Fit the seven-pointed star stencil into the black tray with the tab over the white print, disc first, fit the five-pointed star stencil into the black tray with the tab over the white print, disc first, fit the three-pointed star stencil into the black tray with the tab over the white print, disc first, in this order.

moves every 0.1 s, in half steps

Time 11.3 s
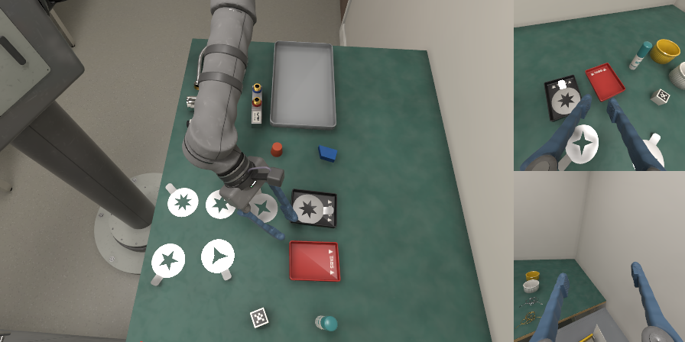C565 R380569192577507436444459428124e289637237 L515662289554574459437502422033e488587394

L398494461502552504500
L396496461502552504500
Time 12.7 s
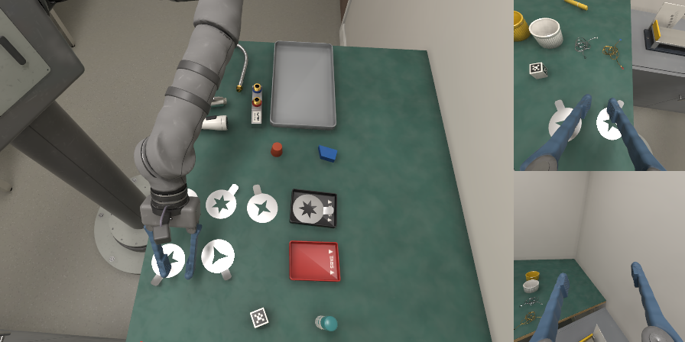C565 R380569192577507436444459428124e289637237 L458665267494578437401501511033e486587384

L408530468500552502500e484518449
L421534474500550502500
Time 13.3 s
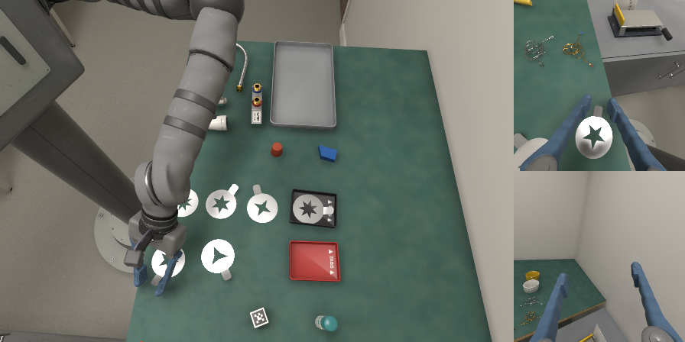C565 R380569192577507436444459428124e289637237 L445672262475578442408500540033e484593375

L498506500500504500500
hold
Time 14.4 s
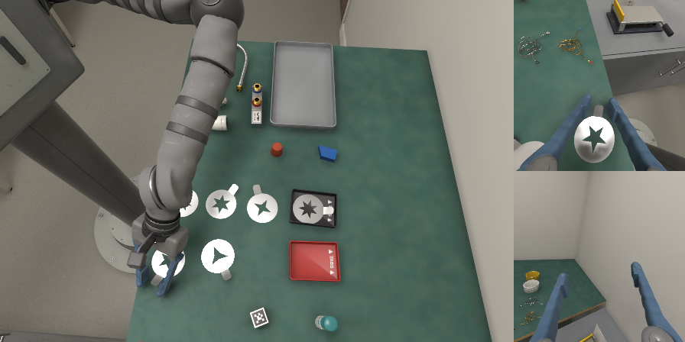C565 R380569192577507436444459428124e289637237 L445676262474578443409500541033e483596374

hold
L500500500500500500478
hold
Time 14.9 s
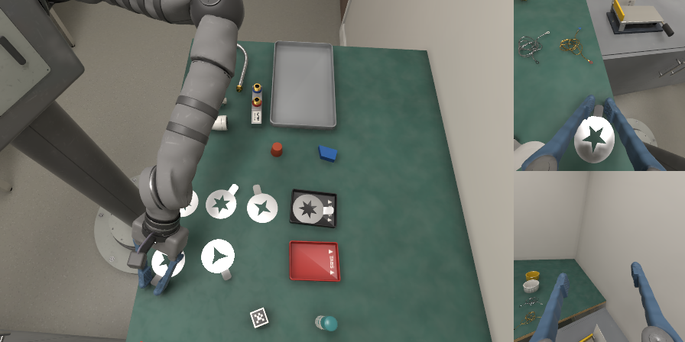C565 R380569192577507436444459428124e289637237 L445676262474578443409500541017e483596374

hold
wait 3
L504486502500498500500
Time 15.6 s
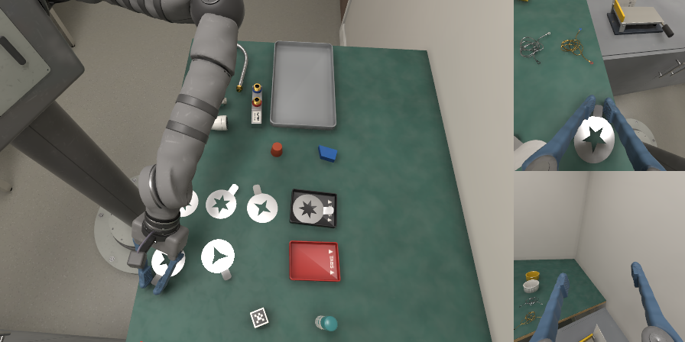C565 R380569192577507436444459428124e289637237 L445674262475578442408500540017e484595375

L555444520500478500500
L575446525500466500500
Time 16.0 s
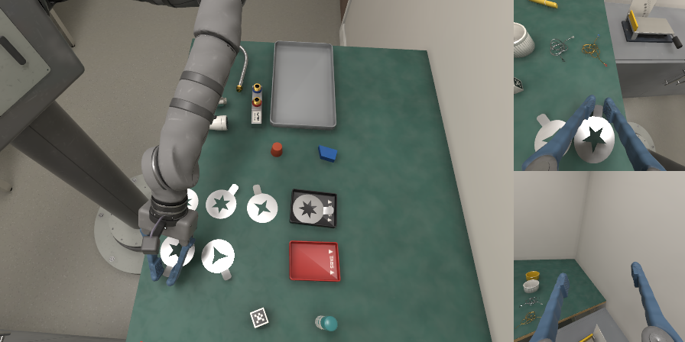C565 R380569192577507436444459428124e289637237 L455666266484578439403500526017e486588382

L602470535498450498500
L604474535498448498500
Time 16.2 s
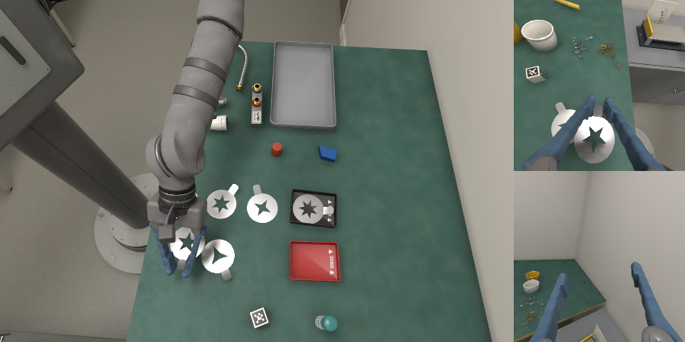C565 R380569192577507436444459428124e289637237 L463663269492578437401500513017e487585386

L606480535498448500500e508482546
L606482535500448500500
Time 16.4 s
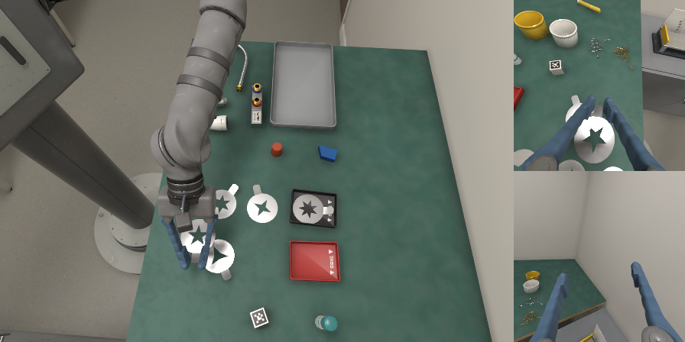C565 R380569192577507436444459428124e289637237 L471662272501577436400501498017e487584390

L606486537500448500500
L606488539500446498500
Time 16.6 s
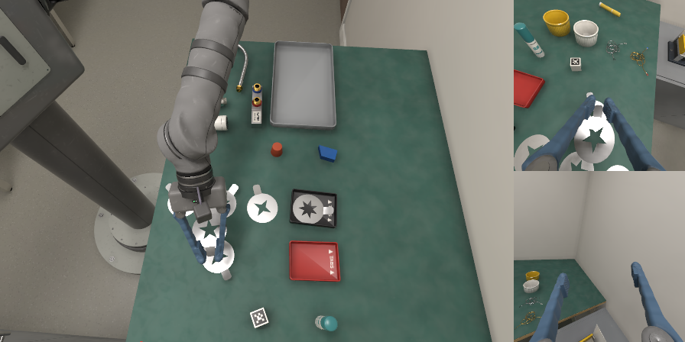C565 R380569192577507436444459428124e289637237 L479660275510577437401500485017e488583393

L606490539500446498500
L606492539500446498500
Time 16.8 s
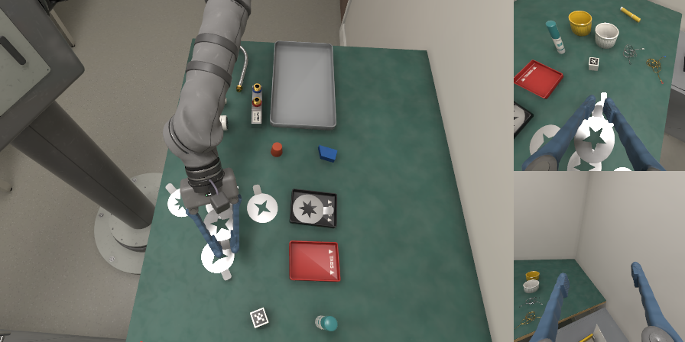C565 R380569192577507436444459428124e289637237 L488660278519577439405500470017e488583396

L606494539500448498500
L606496539498448498500e501498512
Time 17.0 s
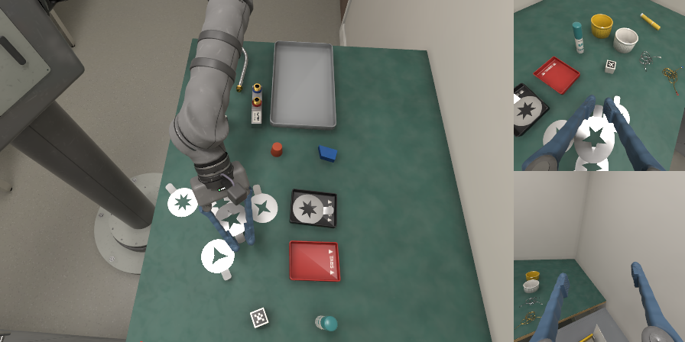C565 R380569192577507436444459428124e289637237 L496659281528577443410501457017e488583398

L606498539498448498500e500496506
L606500539498448498500
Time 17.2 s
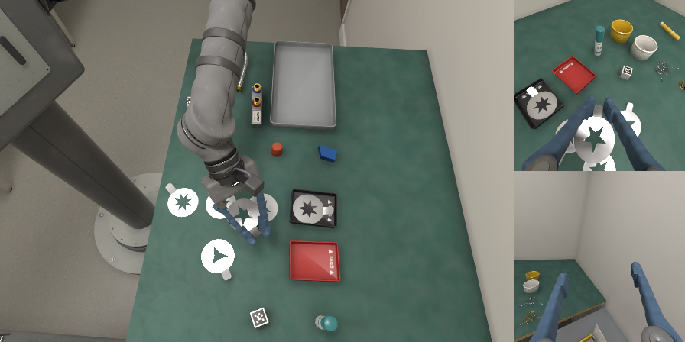C565 R380569192577507436444459428124e289637237 L504659285536577447417500445017e488583399

L606502539500448498500
L606504541500448498500
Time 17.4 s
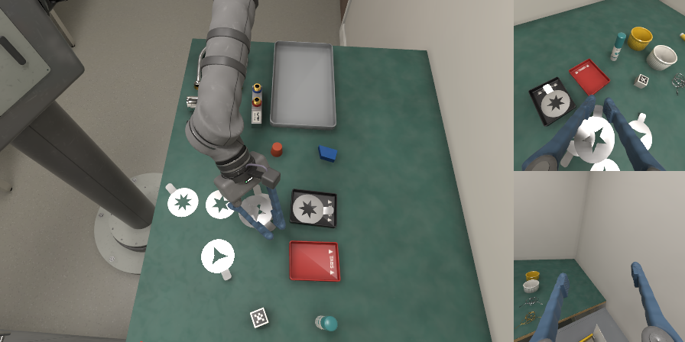C565 R380569192577507436444459428124e289637237 L513659288543576452425500433017e488583399

L604508541500448498500
L604510541500448498500
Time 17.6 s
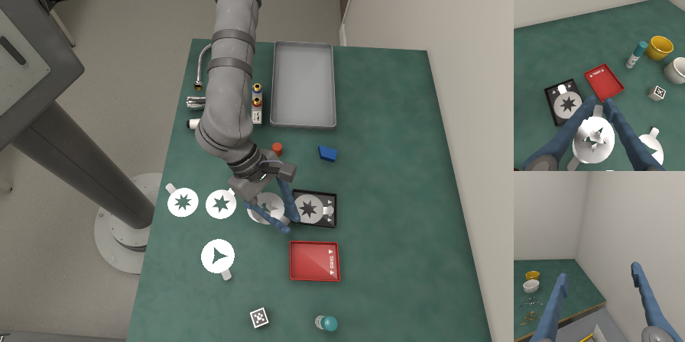C565 R380569192577507436444459428124e289637237 L521659292550576458436501424017e488584398

L604514541500448498500
L602518541500446498500
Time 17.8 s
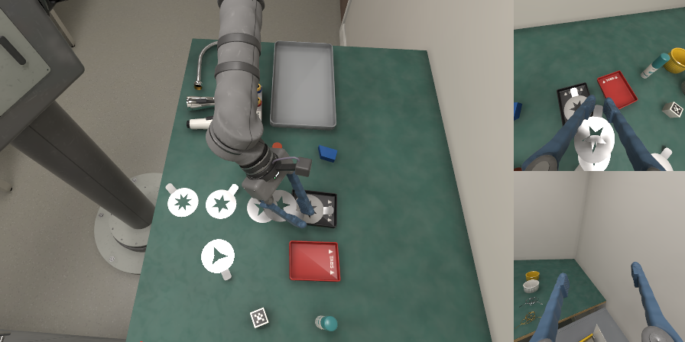C565 R380569192577507436444459428124e289637237 L529660295555576466447501415017e488585397

L600524542500446498500e494514462
L590528536498448498500e494516456
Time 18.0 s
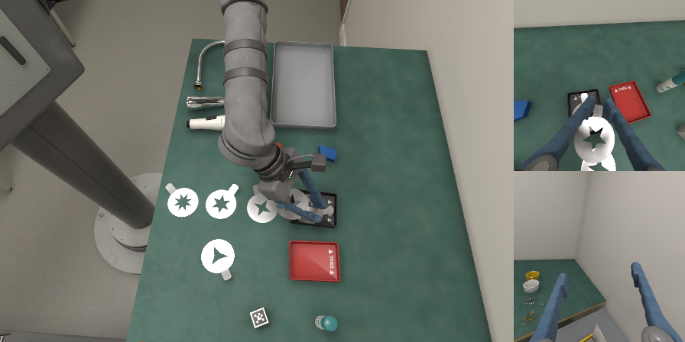C565 R380569192577507436444459428124e289637237 L537662299560576474460500408017e488586394

L575532531498452498500
L553534524500460498500
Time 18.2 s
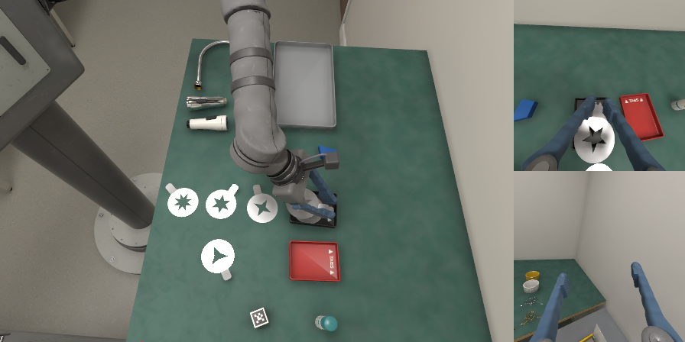C565 R380569192577507436444459428124e289637237 L544665302563576482473500404017e488587391

L535530516500470498500
L518522507
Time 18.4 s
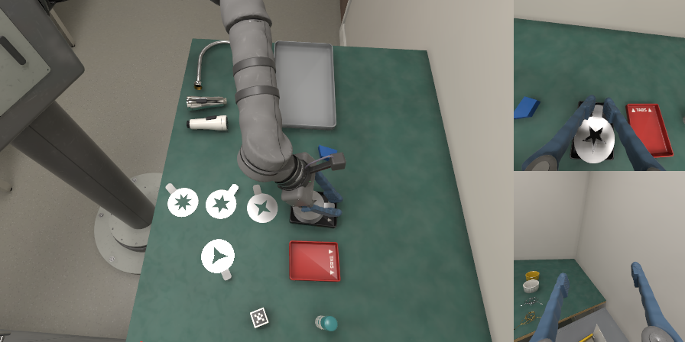C565 R380569192577507436444459428124e289637237 L547667303565575489482500402017e487589387

L508514504500492500500
hold
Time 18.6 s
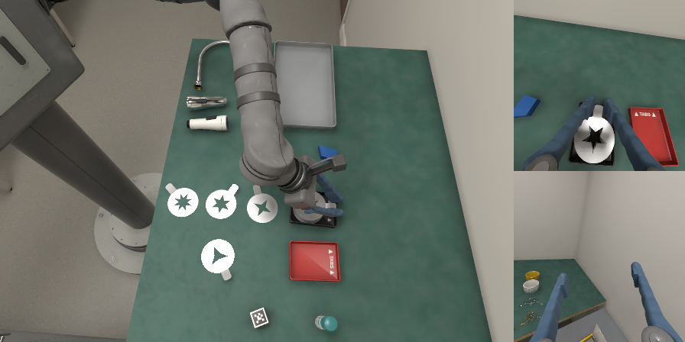C565 R380569192577507436444459428124e289637237 L548669304565575491486500401017e487590386

hold
hold
L500508500
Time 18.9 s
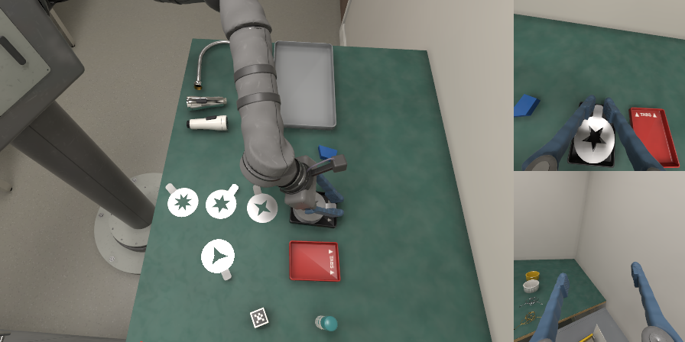C565 R380569192577507436444459428124e289637237 L548669304565575491486500401017e487590386

L500516500
L500522500
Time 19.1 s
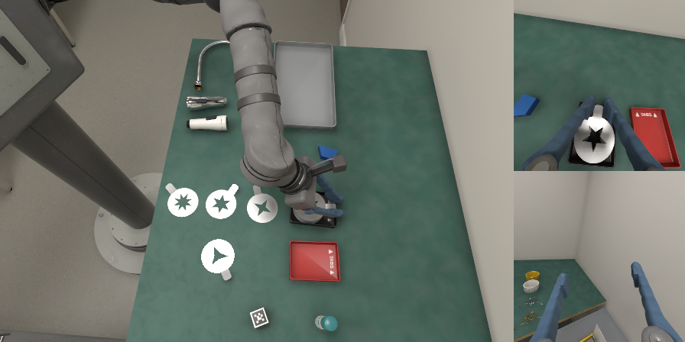C565 R380569192577507436444459428124e289637237 L548670304565575491486500401017e487591386

L500524500
L498522500
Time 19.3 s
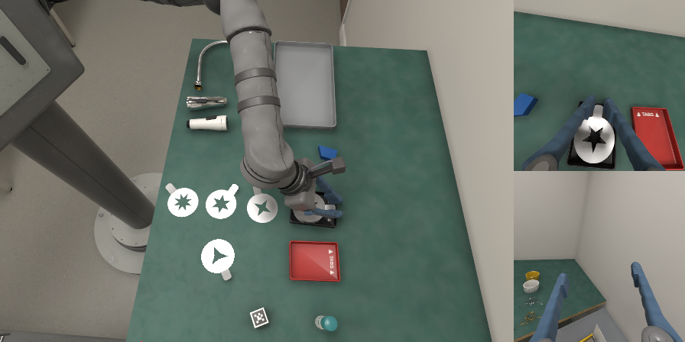C565 R380569192577507436444459428124e289637237 L548672304565575491486500401017e487592385

L498518500500500500511
hold
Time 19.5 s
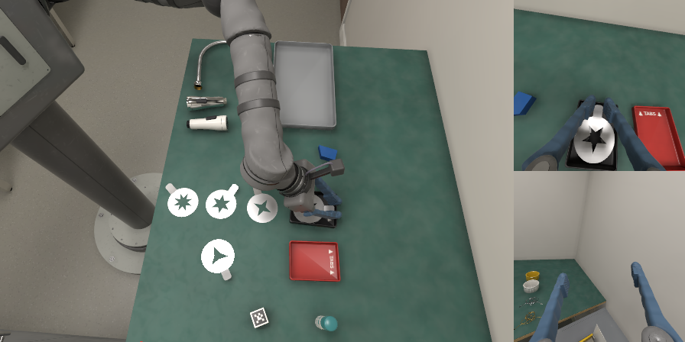C565 R380569192577507436444459428124e289637237 L548673304565575491486500401017e487593385

hold
hold
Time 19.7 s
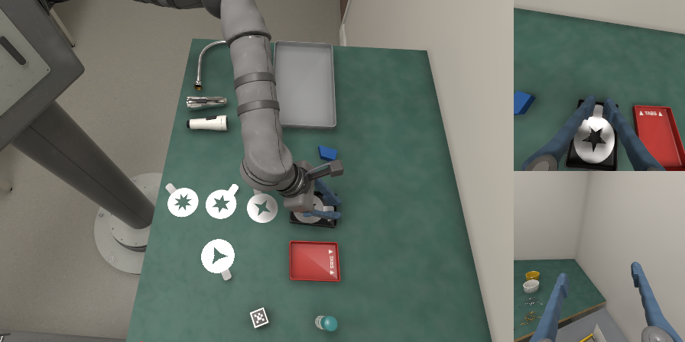C565 R380569192577507436444459428124e289637237 L548674304565575491486500401017e487594385

hold
hold
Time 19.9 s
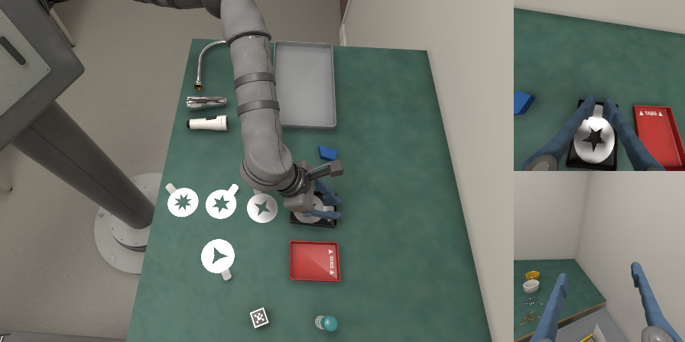C565 R380569192577507436444459428124e289637237 L548674304565575491486500401017e487594385

hold
hold
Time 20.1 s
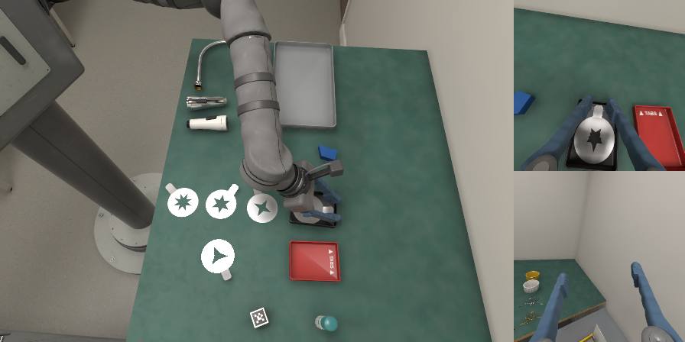C565 R380569192577507436444459428124e289637237 L548674304565575491486500401028e487594385

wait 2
L496486498500500500505
L488470493
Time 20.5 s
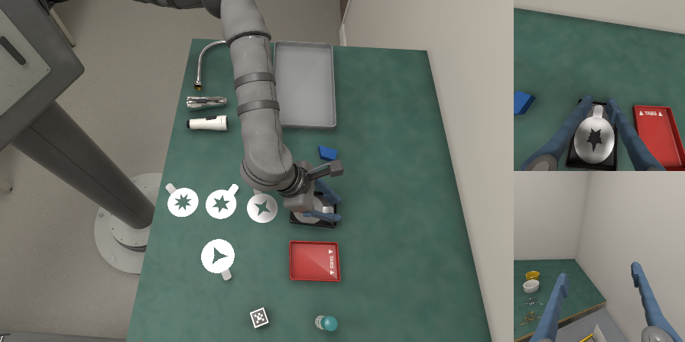C565 R380569192577507436444459428124e289637237 L548674304565575491486500401028e487593385

L465452480500508500500
L440444465500518500500
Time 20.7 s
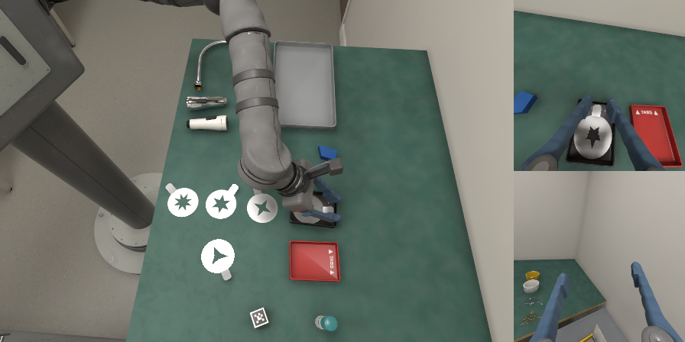C565 R380569192577507436444459428124e289637237 L546670303565575490485500401033e487591385

L412448448500530500500
L393456437502540502500
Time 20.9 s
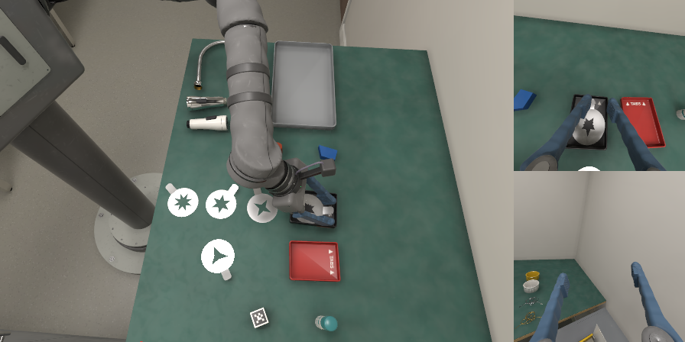C565 R380569192577507436444459428124e289637237 L540666299564575486479500402033e487588386

L381468427502546502500
L374478424502550502500
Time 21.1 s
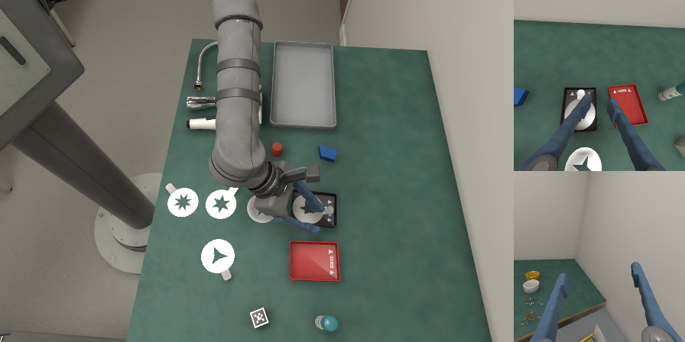C565 R380569192577507436444459428124e289637237 L531663293562576479467501406033e487586386

L370488422500550502500e493484484
L370496422500552502500
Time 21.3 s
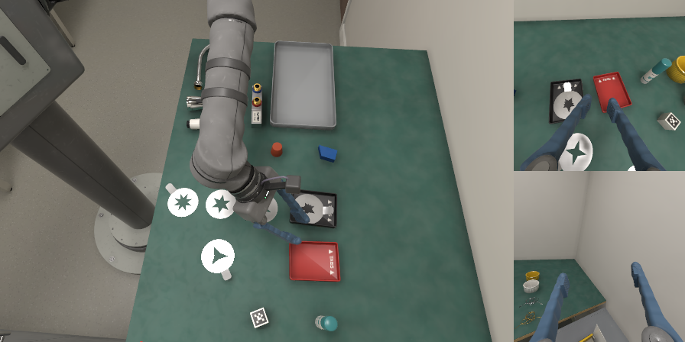C565 R380569192577507436444459428124e289637237 L521662287558576471454501411033e486584385

L368506422500552502500
L370514424502552502500
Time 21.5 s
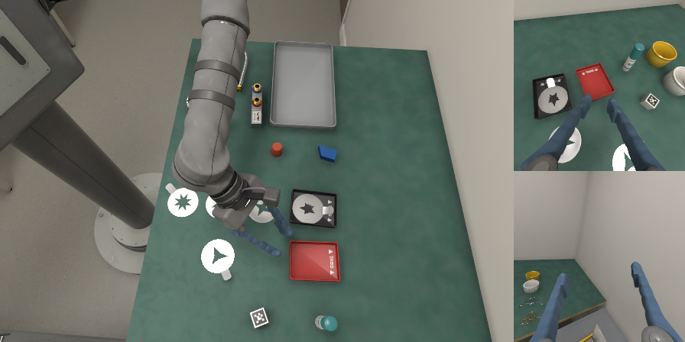C565 R380569192577507436444459428124e289637237 L511661280553576463442501418033e486584382

L375524428502550502500
L385530433500550502500
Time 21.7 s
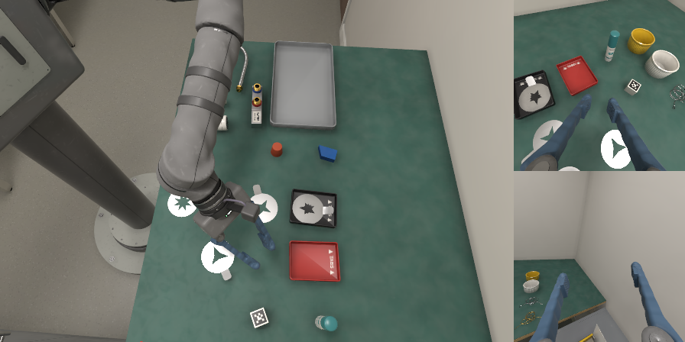C565 R380569192577507436444459428124e289637237 L501663274548576457432501427033e485585380

L401540444500550504500e495528480
L422544455500548504500
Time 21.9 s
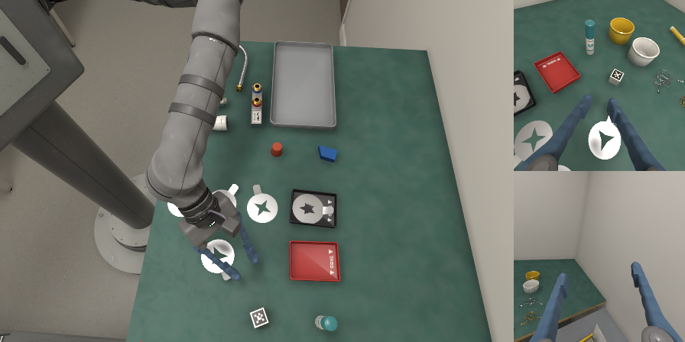C565 R380569192577507436444459428124e289637237 L493666269541577451422501437033e484587377

L447542470500540502500
L467536481500530502500
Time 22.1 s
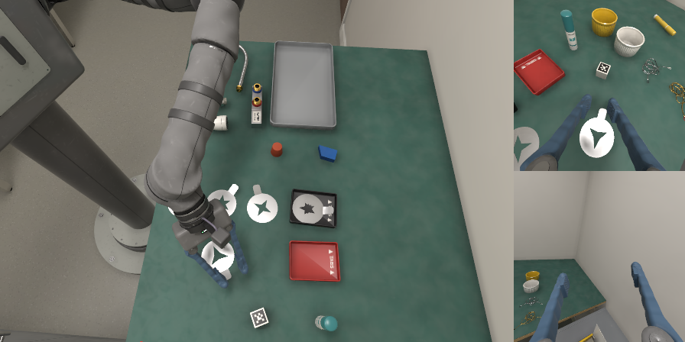C565 R380569192577507436444459428124e289637237 L488669265534577446415501447033e484589376

L484526493
L494514496498510500500
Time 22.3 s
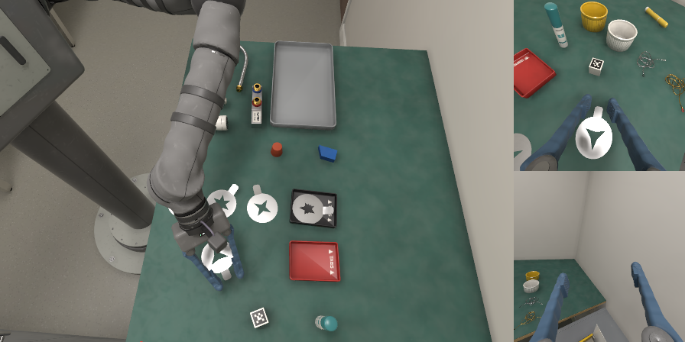C565 R380569192577507436444459428124e289637237 L486672264530577444412500452033e484591377

L498508500
L500504500
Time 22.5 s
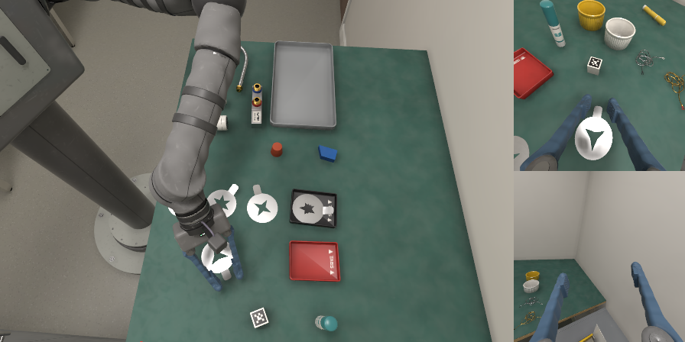C565 R380569192577507436444459428124e289637237 L486673264529577444411500454033e484592377

hold
hold
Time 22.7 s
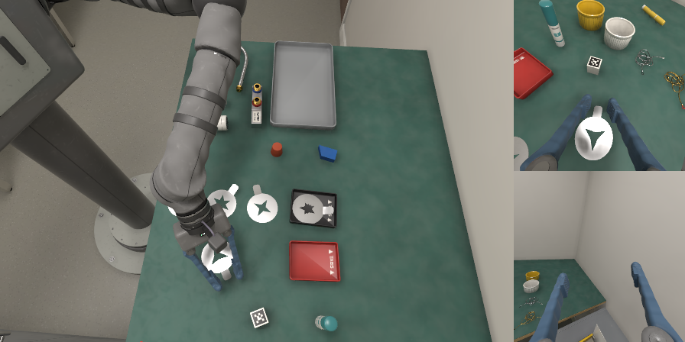C565 R380569192577507436444459428124e289637237 L486673264529577443411500454033e485592377

hold
L502508500
L500518498
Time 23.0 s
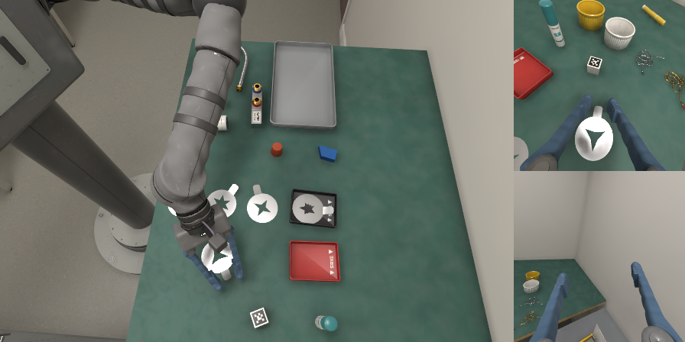C565 R380569192577507436444459428124e289637237 L486673264529577443411500454033e485593377

L500520498
L500516498
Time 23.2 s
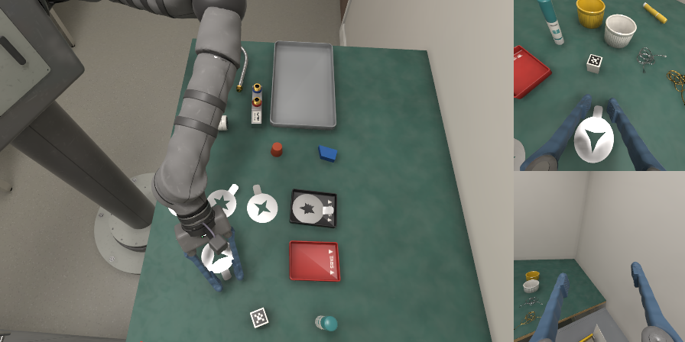C565 R380569192577507436444459428124e289637237 L486675264529577443411500454033e484594377

L500510500
hold
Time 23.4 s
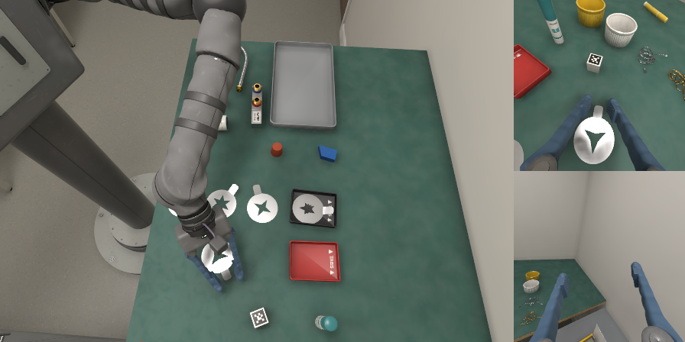C565 R380569192577507436444459428124e289637237 L486676264529577443411500454033e484595377

hold
L500500500500500500478
hold
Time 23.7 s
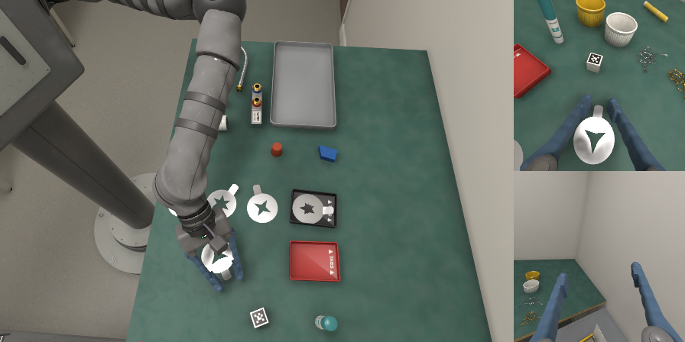C565 R380569192577507436444459428124e289637237 L486676264529577443411500454033e484595377

hold
hold
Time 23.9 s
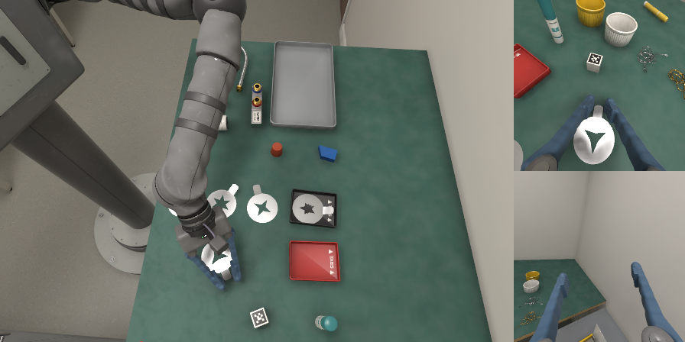C565 R380569192577507436444459428124e289637237 L486676264529577443411500454017e484595377

hold
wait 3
L504484502
